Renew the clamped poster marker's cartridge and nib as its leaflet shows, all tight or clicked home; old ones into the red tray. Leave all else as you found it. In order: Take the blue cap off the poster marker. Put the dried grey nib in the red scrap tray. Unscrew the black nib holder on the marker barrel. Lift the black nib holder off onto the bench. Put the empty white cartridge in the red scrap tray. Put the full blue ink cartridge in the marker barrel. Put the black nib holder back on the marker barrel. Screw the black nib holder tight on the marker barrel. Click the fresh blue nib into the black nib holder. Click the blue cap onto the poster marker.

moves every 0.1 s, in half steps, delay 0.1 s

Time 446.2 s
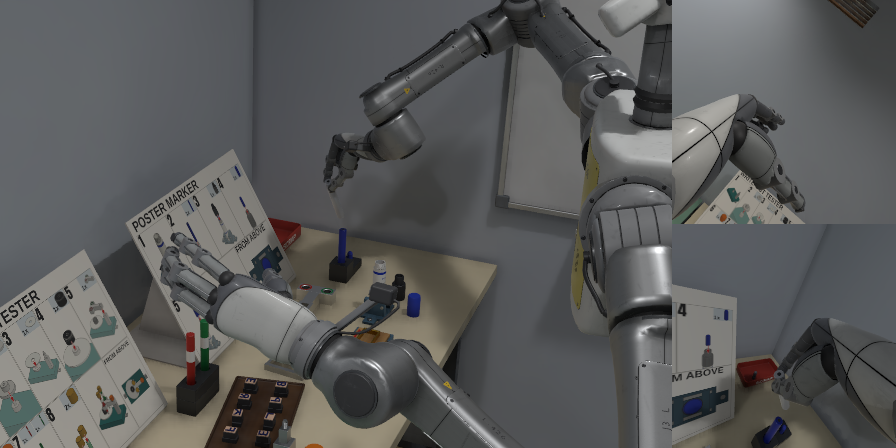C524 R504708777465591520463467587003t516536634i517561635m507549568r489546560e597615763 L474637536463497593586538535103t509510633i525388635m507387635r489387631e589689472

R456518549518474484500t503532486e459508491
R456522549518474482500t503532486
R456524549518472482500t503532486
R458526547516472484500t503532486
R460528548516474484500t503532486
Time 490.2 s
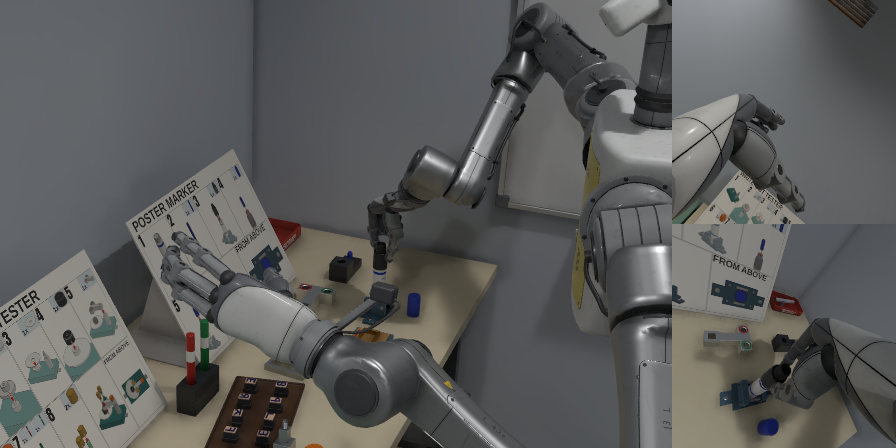C524 R532732746499600500450500586012t515530634i517569636m507548568r489546560e602627765 L474637536463497593585538535103t509510633i525388635m507387635r489387631e589689472

R500484498500516500500i500499499
R500468498t500497499i501502499
R502452500502498500500t499493500i501507499m500500502r500498505
R507450511502498504500t498491501i500510500m500499506r500497507
R508464533498508514500t499495501i499507501m500500506r500498508
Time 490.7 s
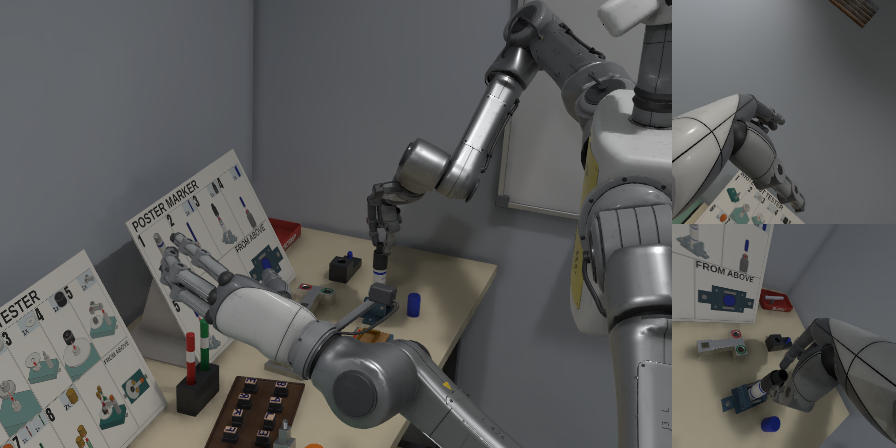C524 R531726745499600500459500591018t515526633i517573635m507548568r489546561e602625765 L474637535463497593586538535103t509510633i525388635m507387635r489387631e589689472

R512482554498518520500m500500507r500499506
R512498566497524524500m500500506r500500504
R512510568497524526500m500499505e534494502
R510518568499522526500r500500501e520502500
R508522565499522526500
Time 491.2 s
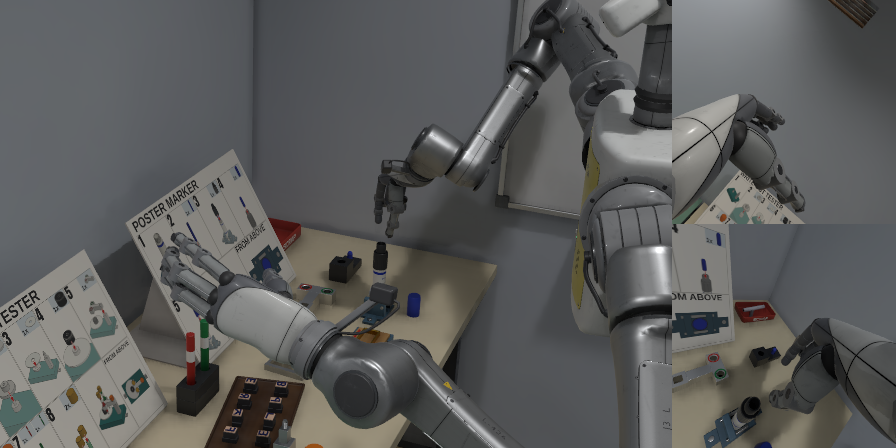C524 R533722759482598499474496596026t514521634i516580636m507547579r489543571e613622766 L474637535463497593586538535103t509510633i525388635m507387635r489387631e589689472

R508526563497524526500
R507526557497522526500
R505524545500516520500
R504522535500514516500
R500520530500514516500e512542503
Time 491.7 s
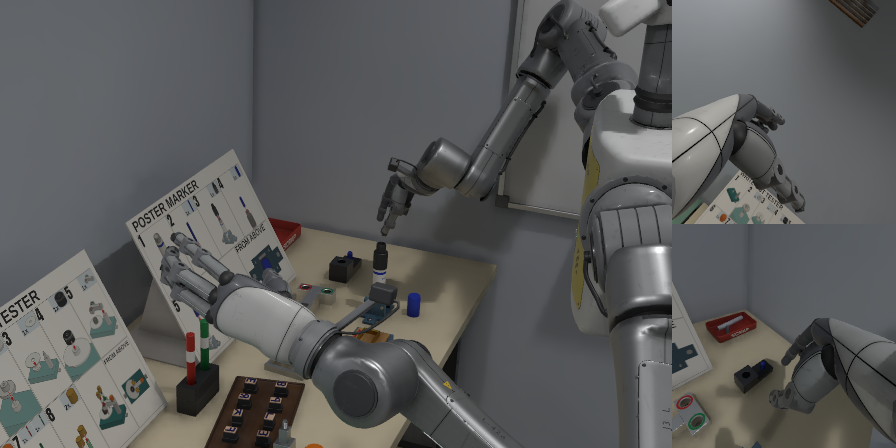C524 R533729775461592503494494600026t514521634i516580636m507547580r489543571e616625766 L474637536463497593586538535103t509510633i525388635m507387635r489387631e589689472

R498522530500514516500e534562506
R502526532498514516500e540576503
R500526532498514516500e540578499 Le498502500
R496534532500516518500e541598493
R490546533499520524500e540620485
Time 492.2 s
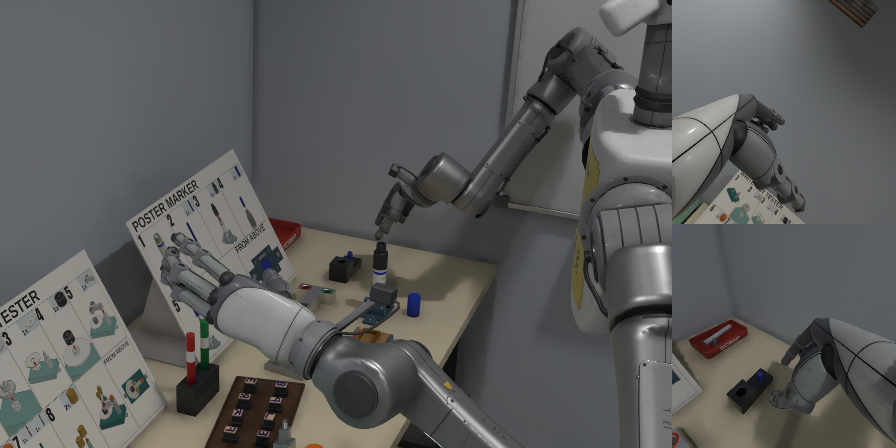C524 R532735783449586507507496600026t514521634i516580636m507547580r489543571e624641767 L474637536463497593586538535103t509510633i525388635m507387635r489387631e589689472

R488554531499522526500e535634474
R487554525499522524500e526632465
R490540513500516518500e514598469
Re504550482
R500502498
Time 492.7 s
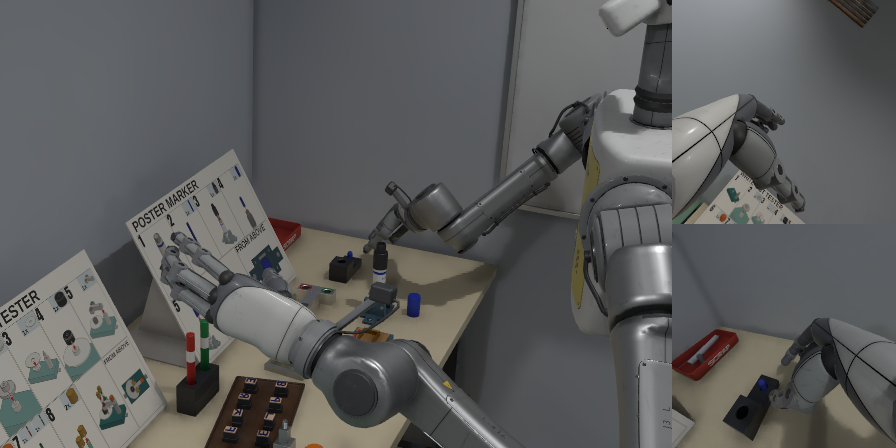C524 R529748791436575516525501597026t514521634i516580636m507547580r489543571e632670761 L474637536463497593586538535103t509510633i525388635m507387635r489387631e589689472

hold
R500498498
hold
hold
R498498496
hold
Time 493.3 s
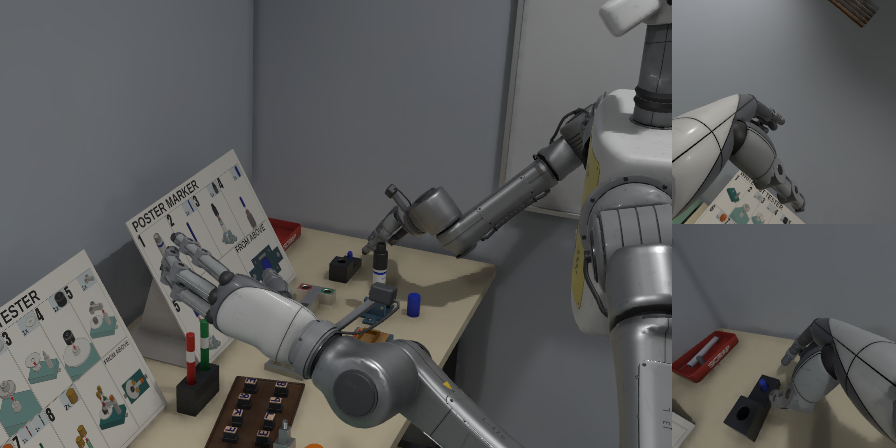C524 R528748791435574517526501597026t514521634i516580636m507547580r489543571e632672760 L474637536463497593586538535103t509510633i525388635m507387635r489387631e589689472

hold
hold
R485512504t500503500i500497500e489528491
R469524508t501505500i500494500e480556479
R465530508e477564473
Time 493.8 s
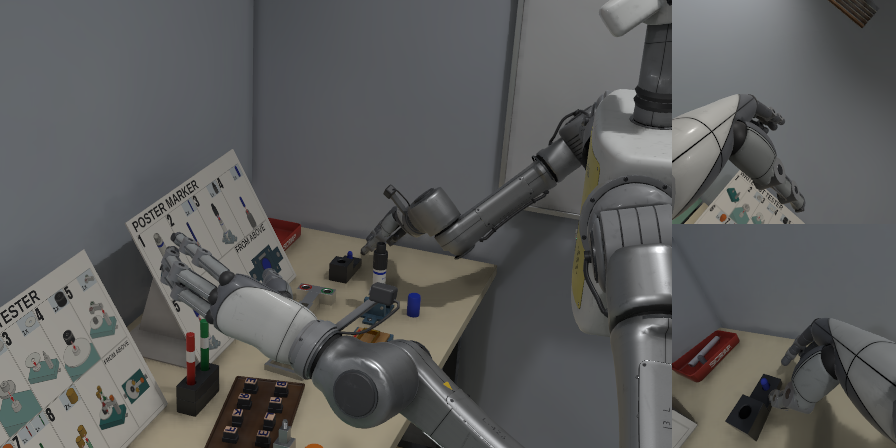C524 R528748791435574517525500597026t514521634i516580636m507547580r489543571e631674759 L474637536463497593586538535103t509510633i525388635m507387635r489387631e589689472

R469528508502500500500t501504500i500494500e477558471
R477518507t501503500i500494500e483546476
R488512503t500503501i500494500e488532482
R496506500t500502501i500494500e495524487
Rt500503501i500494500e499520488
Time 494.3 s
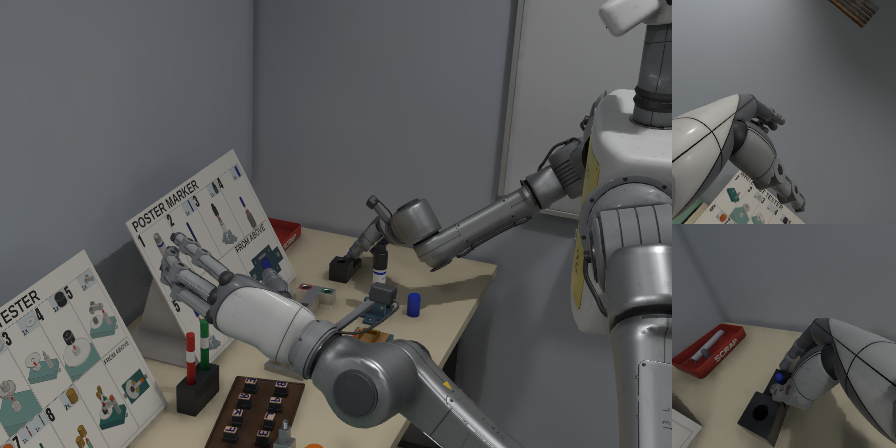C524 R520755793435574517525500597013t515530634i516571636m507547580r489543571e627687753 L474637536463497593586538535103t509510633i525388635m507387635r489387631e589689472

Rt501505500i501494500
R500498500t501506500i501494500e501516490
Rt501506500i501494500e501520488
Rt501505500i501494500e503518488
Rt500503499i500495499e501516488
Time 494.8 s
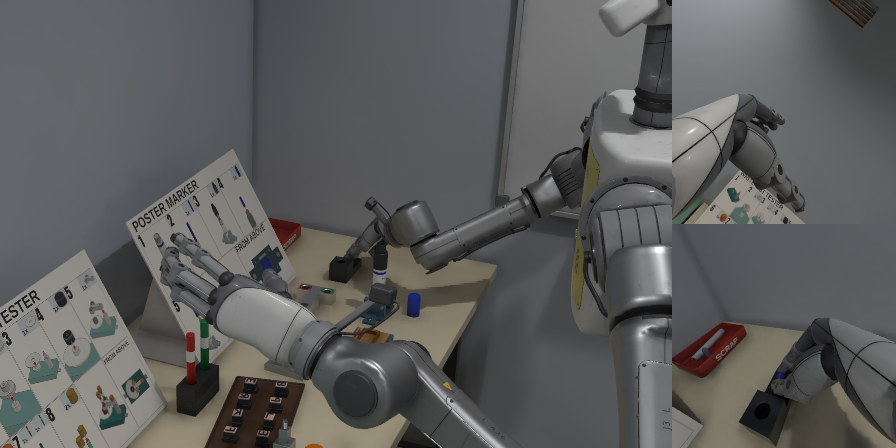C524 R519756793435574517525500597002t516537635i517562636m507547580r489543571e627691751 L474637535463497593586538535103t509510633i525388635m507387635r489387631e589689472

Rt501507497i501491496m500500498r500501498
Rt501512496i502488495m500500496r500500497
Rt501513496r500500497
Rt501513496i502489496m500500497r500500497e498508496
Rt501513496m500500497r500500497
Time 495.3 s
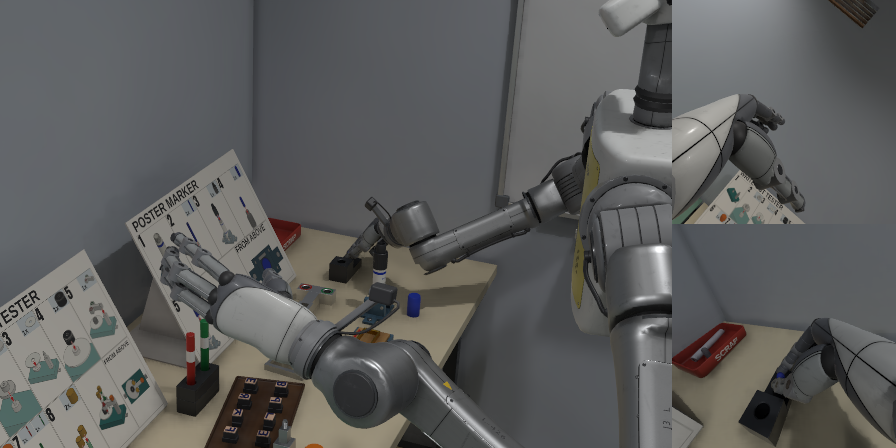C524 R519756793435574517525500597000t516537634i518560636m507547577r489544569e628693749 L474637536463497593586538535103t509510633i525388635m507387635r489387631e589689472

Rt501512496m500500497r500500497
Rt501512496i502488496m500500497r500501497
Rt501512497m500500497r500501497
R504500500t501512497m500500497r500501497
Rt501512497m500500497
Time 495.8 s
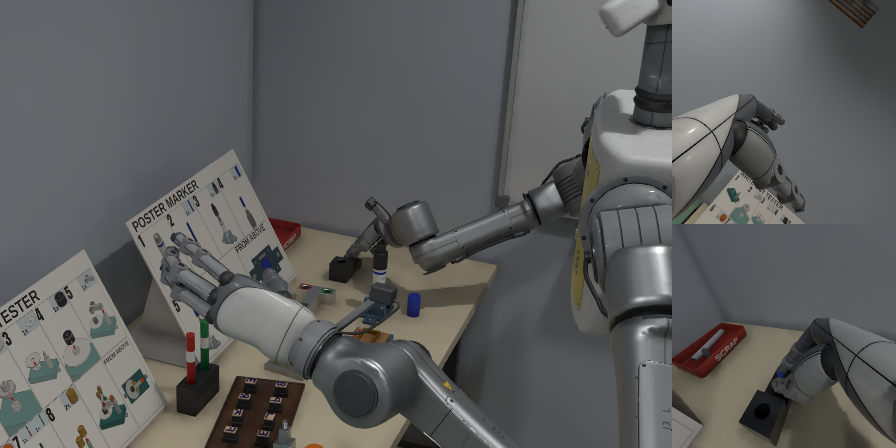C524 R519756793435574517525500597000t516538634i518560636m507547572r489544563e628694749 L474637536463497593586538535103t509510633i525388635m507387635r489387631e589689472

R504498500t501512496m500501497r500501498
hold
hold
R502492500t501515495i502485494r500501500
R502484498t503524491i504476489m500500501e503506494
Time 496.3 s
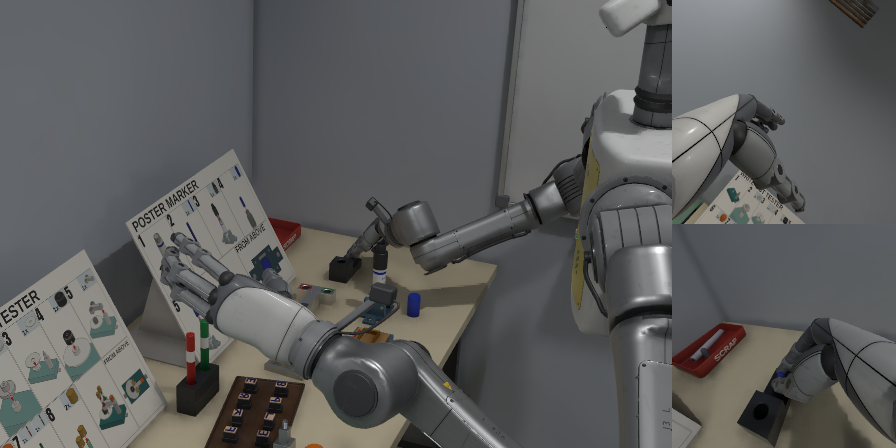C524 R519756793435574517525500597000t516538634i518560636m507548568r489546561e628694749 L474637536463497593586538535103t509510633i525388635m507387635r489387631e589689472

R502476498t503529488i505471486e505512491
R502468498t503529487m500501500
R503444494500498500500t504529487i506471486
R505422489500496500500t503529487
R509410477500494500500t503528488i506471485e523450529
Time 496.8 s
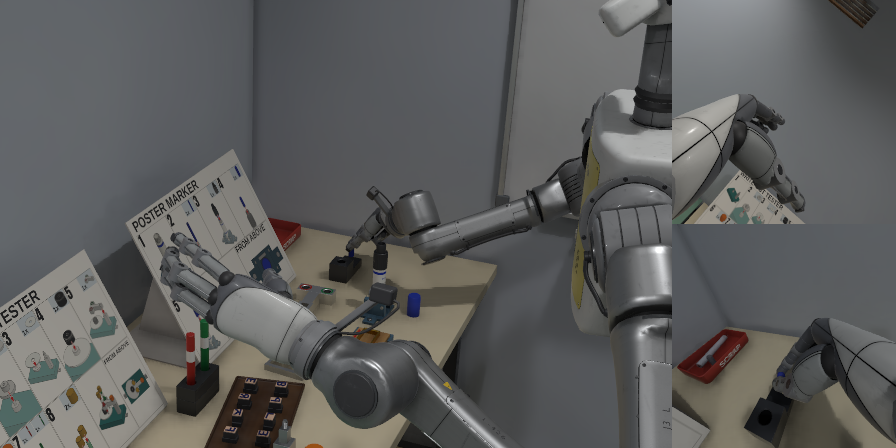C524 R520748793435574517525500597000t517539634i517560636m507549568r489546561e631693749 L474637536463497593586538535103t509510633i525388635m507387635r489387631e589689472

R511406463500492500500t503528488i506470485e525446529
R514412447500492500500t503528488e527452523
R520420434500492500500t503528488e526460517
R523434422500492500500t503528488e523470511
R525444412500492500500t503528488e520480504
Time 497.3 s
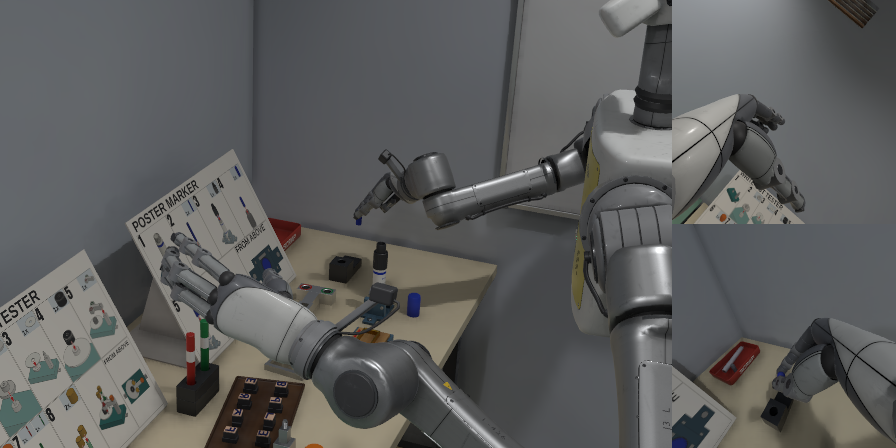C524 R522727784434574513520500598000t517539634i518559636m507549568r489546561e638681755 L474637536463496593586538535103t509510633i525388635m507387635r489387631e589689472

R525458408498492500500t503528488e514492500
R526468404498492500500t503528488e510502497
R526484402500492500500t503528488e507514493
R525494406500492500500t503528488m500500499e507540477
R521510426498492500500t503528488e510558465
